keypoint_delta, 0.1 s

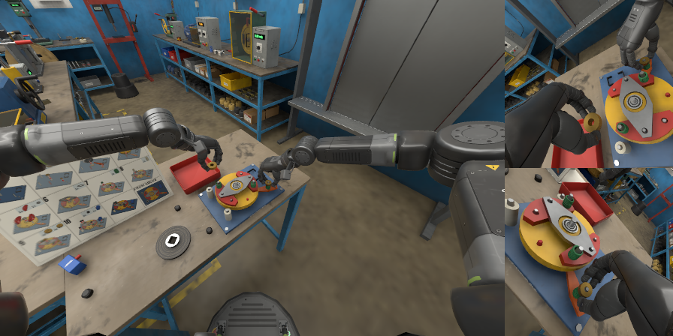R 66 514 431, 1 100 0, -85 1 53, 22, tips 15 28 124, 24 66 125, 6 64 124, -10 43 56, -22 42 51. L -142 411 425, 0 100 0, -56 0 -83, 26, tips 15 -26 124, 24 -68 125, 6 -67 125, -10 -43 56, -22 -42 51. Base. Head 0 45. Camera 577, 0 71 70, 100 0 0

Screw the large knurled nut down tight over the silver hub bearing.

R499500499501500512500500489t500501500i500500500m500499500r500499500l501499501 L500500500508500512492500488t501486496i499507498m501506497r500500500l501501501 B500500500
